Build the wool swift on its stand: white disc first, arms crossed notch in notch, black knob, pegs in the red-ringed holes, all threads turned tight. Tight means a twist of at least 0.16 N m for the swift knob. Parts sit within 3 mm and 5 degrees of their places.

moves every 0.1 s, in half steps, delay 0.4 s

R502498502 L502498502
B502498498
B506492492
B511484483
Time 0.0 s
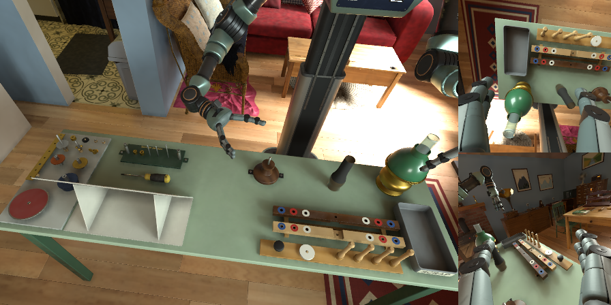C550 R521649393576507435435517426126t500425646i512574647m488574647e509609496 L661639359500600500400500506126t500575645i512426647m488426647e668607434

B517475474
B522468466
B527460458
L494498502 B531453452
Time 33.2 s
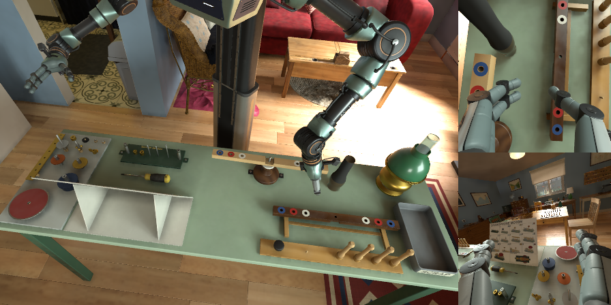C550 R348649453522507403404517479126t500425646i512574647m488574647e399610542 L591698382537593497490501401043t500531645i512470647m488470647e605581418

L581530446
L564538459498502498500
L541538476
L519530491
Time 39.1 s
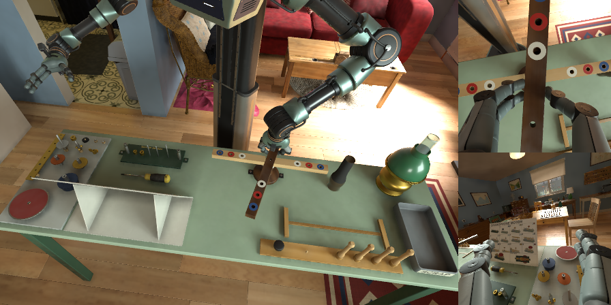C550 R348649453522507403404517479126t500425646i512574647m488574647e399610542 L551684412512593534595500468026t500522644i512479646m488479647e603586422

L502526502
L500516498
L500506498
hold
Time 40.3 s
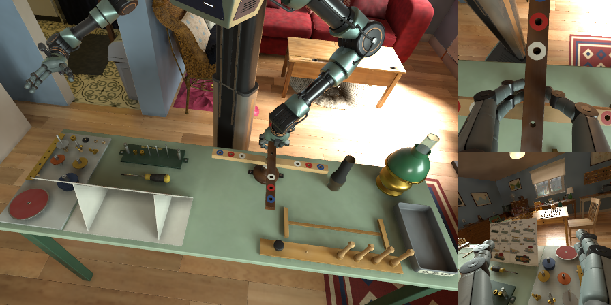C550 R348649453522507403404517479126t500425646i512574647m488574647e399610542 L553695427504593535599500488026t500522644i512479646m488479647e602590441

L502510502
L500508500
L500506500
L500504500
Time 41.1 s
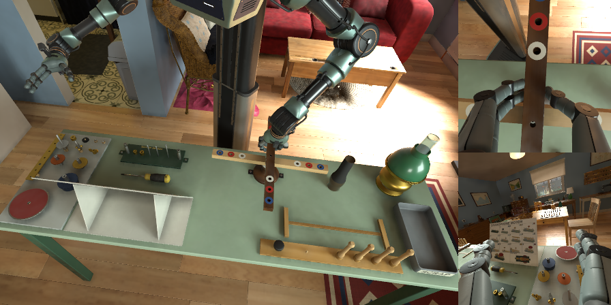C550 R348649453522507403404517479126t500425646i512574647m488574647e399610542 L552699427502594534599502488026t500522644i512479646m488479647e600593444

L500510500
L502510500
L500510500
L500510500
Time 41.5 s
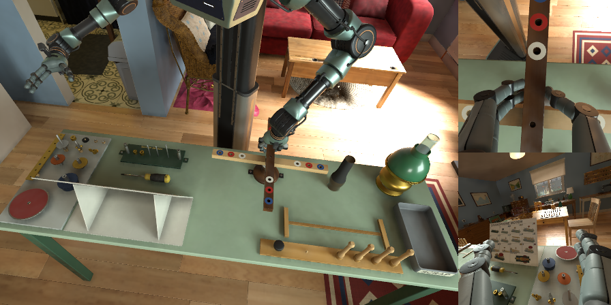C550 R348649453522507403404517479126t500425646i512574647m488574647e399610542 L552701427502594534599502487026t500522644i512479646m488479647e598594445

L500510500
L502508500
hold
hold
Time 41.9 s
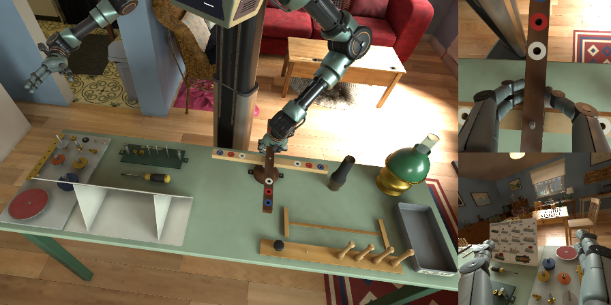C550 R348649453522507403404517479126t500425646i512574647m488574647e399610542 L552704427502594534599502487026t500522644i512479646m488479647e597596446

hold
L500500500t500486495i500511496m500511496
Lt500499500i500501500m500501500
Lt500501500i500499500m500499500
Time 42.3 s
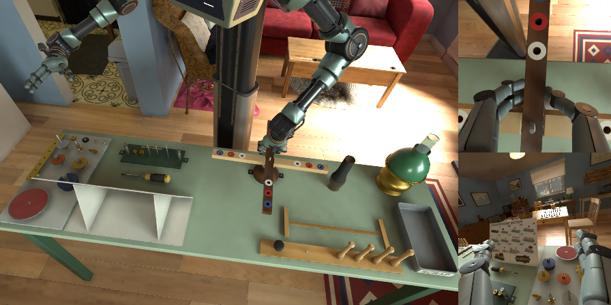C550 R348649453522507403404517479126t500425646i512574647m488574647e399610542 L552705427502594534599502487026t500522644i512479646m488479647e596598447

Lt500502500i500498500m500497500
Lt500503500i500497500m500496500
Lt500506500i500493500m500493500
Lt500507500
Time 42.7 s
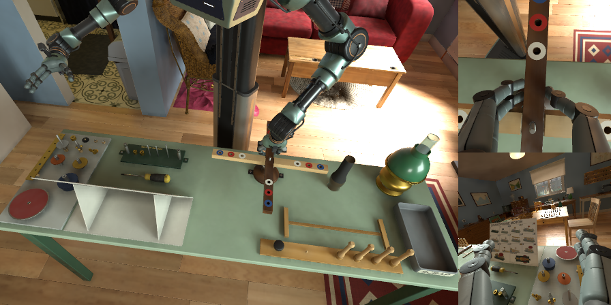C550 R348649453522507403404517479126t500425646i512574647m488574647e399610542 L552705427502594534599502488028t500523645i512478646m488478647e595598447

Lt500504500
hold
hold
L502494500
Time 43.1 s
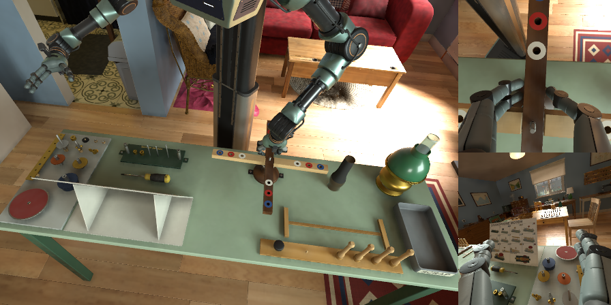C550 R348649453522507403404517479126t500425646i512574647m488574647e399610542 L552705427502594533599502488038t500528645i512473647m488472647e595598447

L502482500
L502468496500494502500t500500501
L503456488498482502500
L504454468494462500500
L503460440492444500500
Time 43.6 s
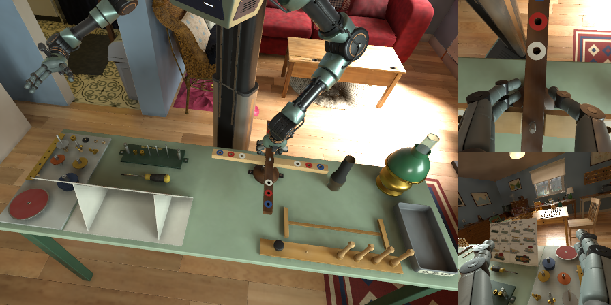C550 R348649453522507403404517479126t500425646i512574647m488574647e399610542 L552705427502594533599502488044t500531645i512470647m488470647e596598447

L503470412490434497500
L502478398490432497500
L502486394490434495500
L502490392490436495500
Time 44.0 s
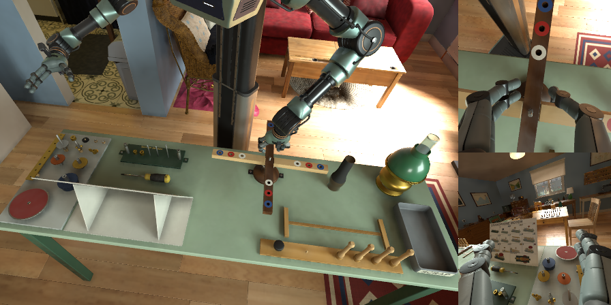C550 R348649453522507403404517479126t500425646i512574647m488574647e399610542 L553697424498595531600502500044t500531646i512470647m488470647e603589439

L502492392490436493500
L502494394492436494500
L502498392494436492500
L502504392494438492500
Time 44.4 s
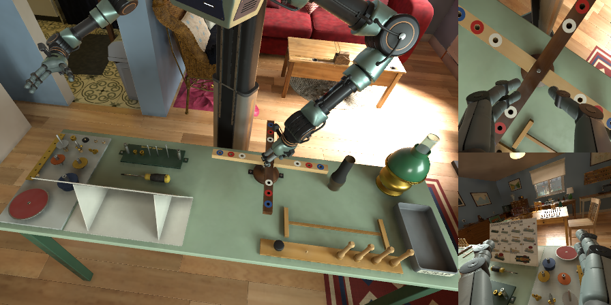C550 R348649452522507403404517479126t500425646i512574647m488574647e399610542 L553693404487597521589502546044t500531646i512470647m488470647e606575414

L502506392494438492500
L502510394495440490500
L502514392497438490500
L500520392497436488500
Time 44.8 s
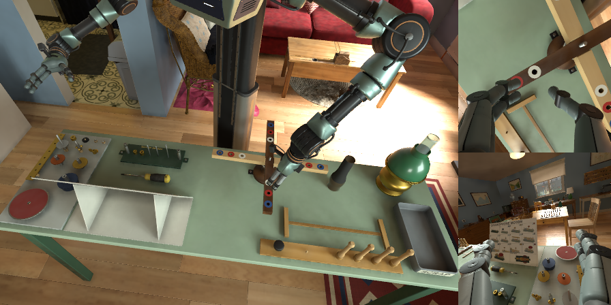C550 R348649453522507403404517479126t500425646i512574647m488574647e399610542 L553692381485598510560501580044t500531646i512470647m488470647e603572402

L500528396499434488500
L499540400501430488500
L500546422501438490500
L499550452500450492500
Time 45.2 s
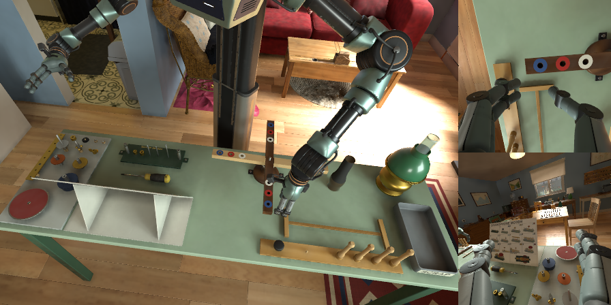C550 R348649453522507403404517479126t500425646i512574647m488574647e399610542 L553694359490599502520500598044t500531646i512470647m488470647e599585404

L501540480500470494500
L502526496
L502512502
L502504502
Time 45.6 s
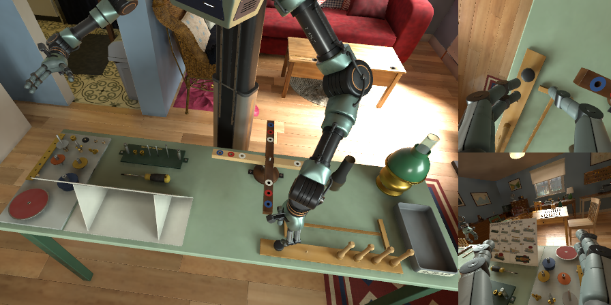C550 R348649452522507403404517480126t500425646i512574647m488574647e399610542 L553702338497600500473499596044t500531646i512470647m488470647e583604402

hold
hold
hold
L500508502
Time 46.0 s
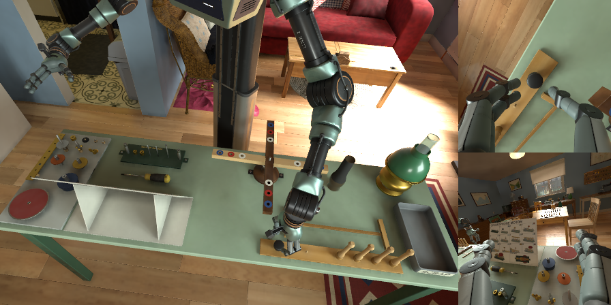C550 R348649453522507403404517479126t500425646i512574647m488574647e399610542 L553708336499600500460500592044t500531646i512470647m488470647e575609401

L500526506
L500540506
L500544504
L500538502
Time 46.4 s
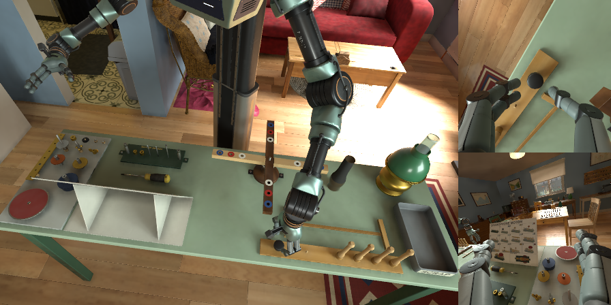C550 R348649452522507403404517479126t500425646i512574647m488574647e399610542 L553708336500600500461500592044t500531646i512470647m488470647e575609401

L500526502
L502514500
L502506502
hold
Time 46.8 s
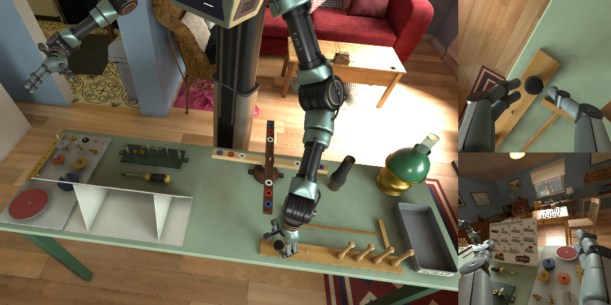C550 R348649453522507403404517479126t500425646i512574647m488574647e399610542 L553715336499600500461500592044t500531646i512470647m488470647e569613401

hold
Lt500495500i500504500m500505500
Lt500494500i500510500m500506500
Lt500494500i500505500
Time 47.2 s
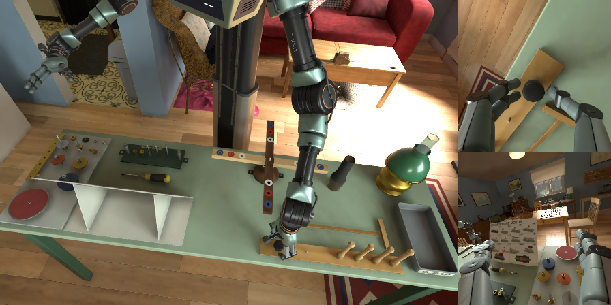C550 R348649452522507403404517479126t500425646i512574647m488574647e399610542 L553719336500600500461500592044t500531646i512470647m488470647e566614400

Lt500494500i500505500m500506500
Lt500497499m500503499
Lt500487495i500510497m500510497
L502496502t500479491i500517494m500516494
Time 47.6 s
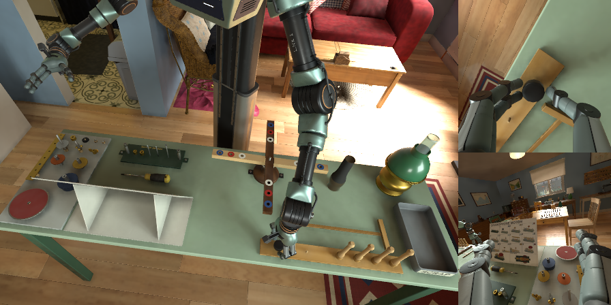C550 R348649453522507403404517479126t500425646i512574647m488574647e399610542 L553719336500600500461500592034t500526646i512475647m488474647e566614400

L502486502t500478491i500517494m500517494
L500472502500498500500m500516495
L500452504t500480492
L497432512
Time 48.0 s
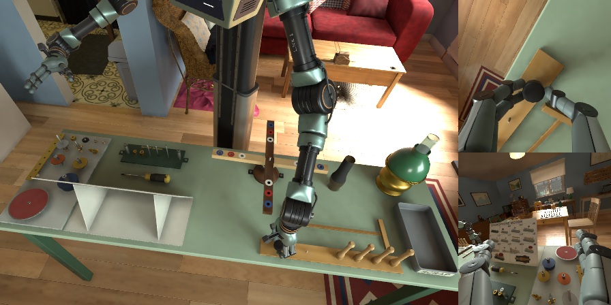C550 R348649453522507403404517479126t500425646i512574647m488574647e399610542 L553719336500600500461500592027t500522645i512478646m488478646e566614400

L490418534500498500500t500481492i500516495m500515495
L481418557500496500500
L472426579500494500500t500481493
L465436590502494500500i500515495
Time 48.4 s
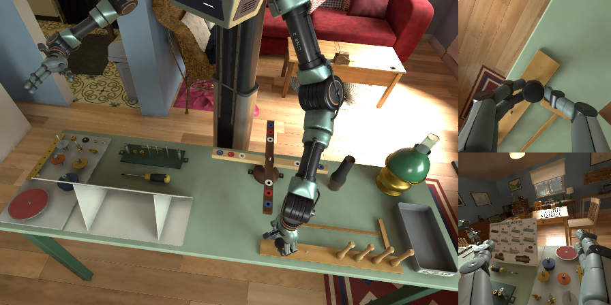C550 R348649452522507403404517479126t500425646i512574647m488574647e399610542 L553712337500600500460500592026t500521645i512478646m488478646e570613401

L463448596502494502500
L461456598502494502500
L460464600502494502500
L463468598500494500500t500482493m500514495
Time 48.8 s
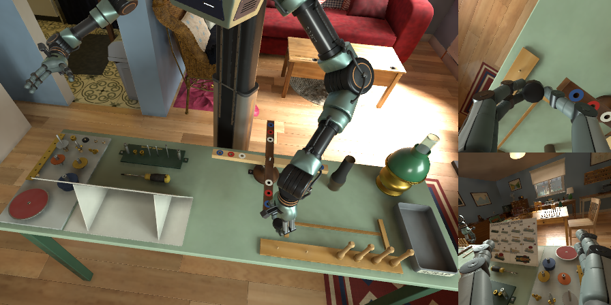C550 R349649453522507403404517479126t500425646i512574647m488574647e399610542 L548697349501600499457501590026t500521645i512478646m488478646e587602406

L469476584500494500500
L477484561500494500500
L488492533
L497498512
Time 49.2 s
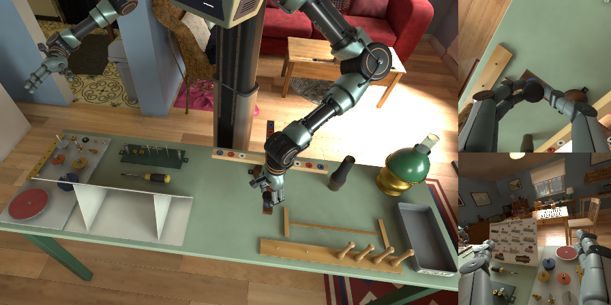C550 R348649452522507403404517479126t500425646i512574647m488574647e399610541 L540688369500600500454500589026t500521645i512478646m488478646e596593410

hold
hold
B499500501
B490498508
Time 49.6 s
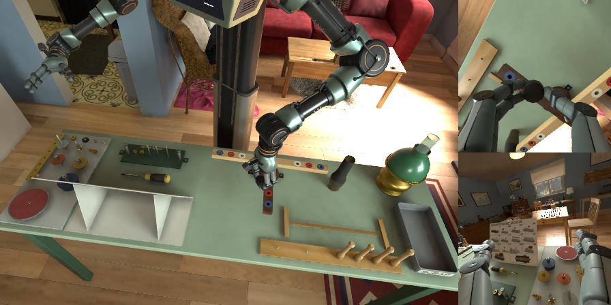C550 R348649453522507403404517479126t500425646i512574647m488574647e399610542 L536686379500600499451501587026t500521645i512478646m488478646e597594417

B475496521
L504498506500500502500 B461493533
B455492539
B459493534
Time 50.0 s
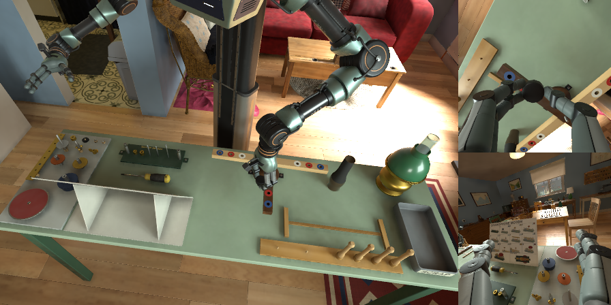C550 R348649452522507403404517479126t500425646i512574647m488574647e399610542 L536686379500600500451500587026t500521645i512478646m488478646e598594418

L502496502 B473496523
hold
hold
hold
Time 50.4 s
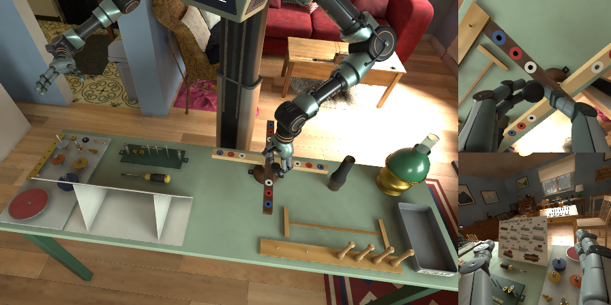C550 R360649453531507405406517470126t500425646i512574647m488574647e401609546 L554686397500600500443500582026t500521645i512478646m488478646e610593437

hold
hold
hold
hold
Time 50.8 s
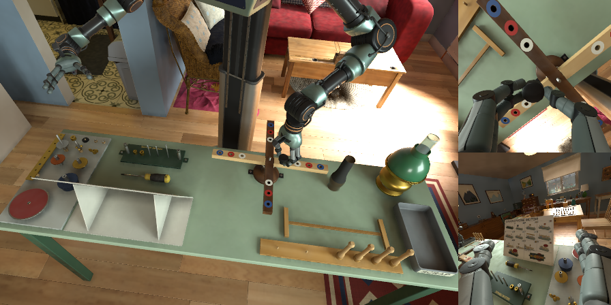C550 R363649453533507406407517468126t500425646i512574647m488574647e403610547 L558686402499600499441500581026t500521645i512478646m488478646e615594447

hold
hold
hold
hold
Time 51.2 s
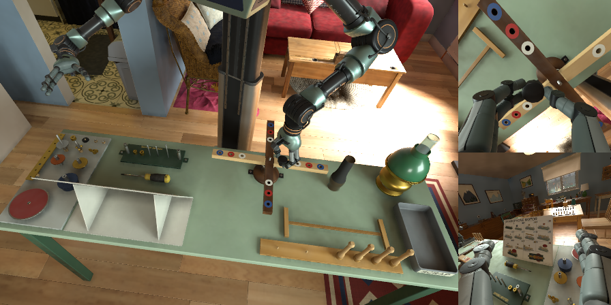C550 R363649453533507406407517468126t500425646i512574647m488574647e402609547 L558686402500600500441500581026t500521645i512478646m488478646e615593447

L497496514
L490492528500498500500
L480492545500496500500
L471492556500496500500
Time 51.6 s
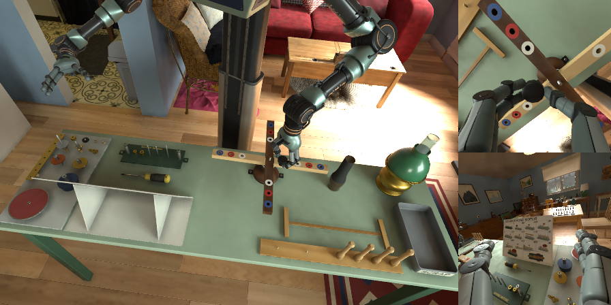C550 R363650452533507406407517468126t500425646i512574647m488574647e403610547 L558686402500600500441500581026t500521645i512478646m488478646e615594447

L471502556500496500500
L478514545
L487524525502498500500
L495526512
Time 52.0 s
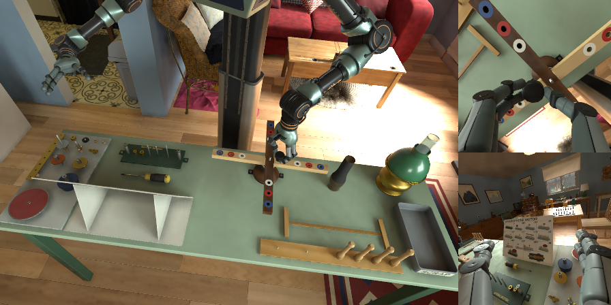C550 R363649453533507406407517468126t500425646i512574647m488574647e403610547 L555685408500600500439500580026t500521645i512478646m488478646e614595451

L500520502
L502510498
L502504498
hold
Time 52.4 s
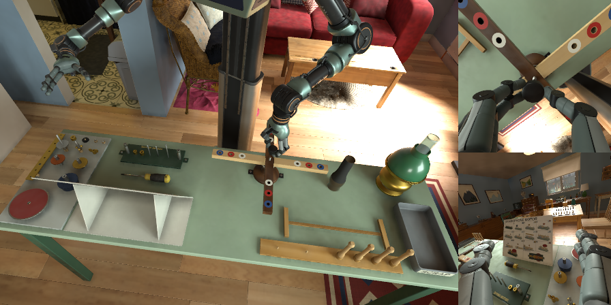C550 R363649453533507406407517468126t500425646i512574647m488574647e403610547 L550688416500600500438500578026t500521645i512478646m488478646e608603465

hold
hold
L502500502
L502502504
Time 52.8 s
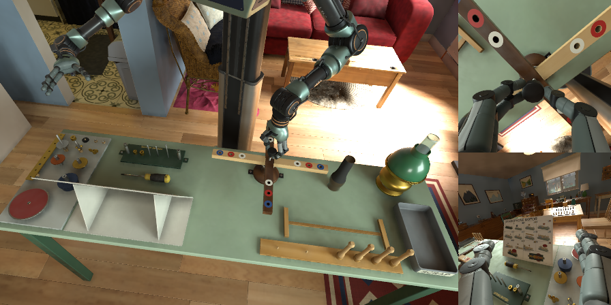C550 R363649452533507406407517468126t500425646i512574647m488574647e403610547 L551690416500600501438499578026t500521645i512478646m488478646e605605466

L500504504
L500508502
L500510502
L502510500
L502508500
L502506500
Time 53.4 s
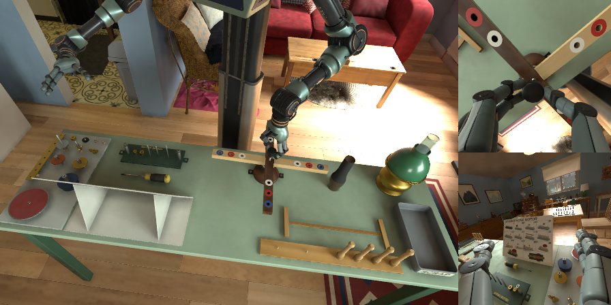C550 R363649453533507406407517468126t500425646i512574647m488574647e403610547 L550691416500600501438499578026t500521645i512478646m488478646e605605467

L502506500
L502508500
L500510502
L500508502
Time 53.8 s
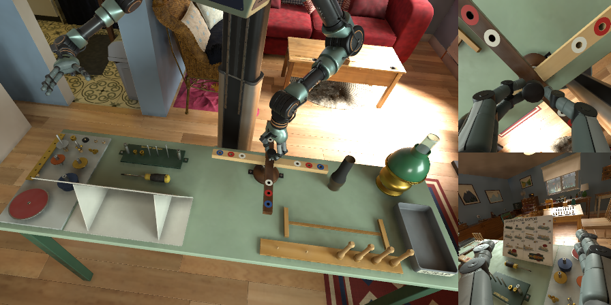C550 R363649453533507406407517468126t500425646i512574647m488574647e403610547 L550693416500600501438499578026t500521645i512478646m488478646e603606468

L502508500
L502506500
hold
L502500502
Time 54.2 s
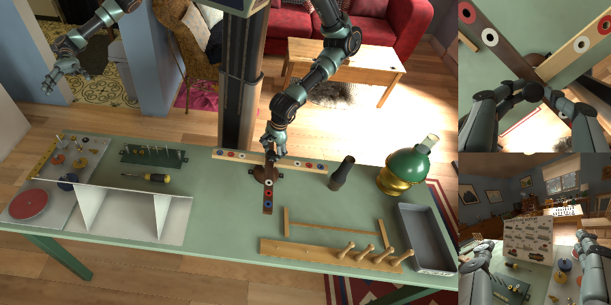C550 R363649453533507406407517468126t500425646i512574647m488574647e403610547 L550695416500600501438499578026t500521645i512478646m488478646e602608469

hold
L502500500
hold
hold
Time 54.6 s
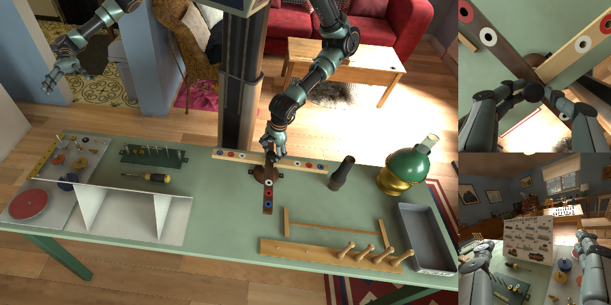C550 R363649453533507406407517468126t500425646i512574647m488574647e403610547 L550696416500600500438500579026t500521645i512478646m488478646e601608469

hold
L502500502500544500500
L502500502500588500500
L502500502500610500500
